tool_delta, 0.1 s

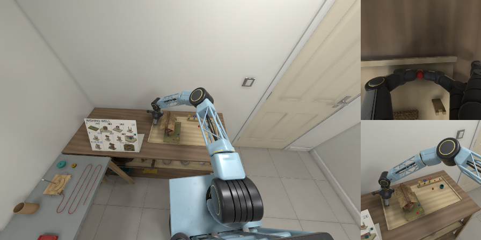R -249 984 813, -18 98 9, 16 -7 99, 12, tips 0 -21 157, 30 120 161, 0 14 159, -30 120 161. Camera 997, 0 76 64, 100 0 0

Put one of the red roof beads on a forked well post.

R500500498500500500489t500506498i500492506m500489495r500492506
